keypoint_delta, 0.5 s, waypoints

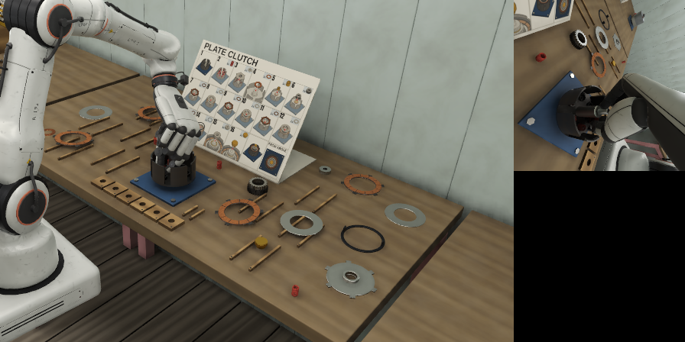R -179 732 1231, -34 90 -29, 77 9 -63, 0, tips 22 51 176, 23 81 178, 10 64 89, -15 60 80, -32 60 72. Base. Camera 802, 4 51 86, 100 -7 0

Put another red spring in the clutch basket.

R503504502497500502504501497t501509497i502491497m500500500r500500500l501500500 B500500500
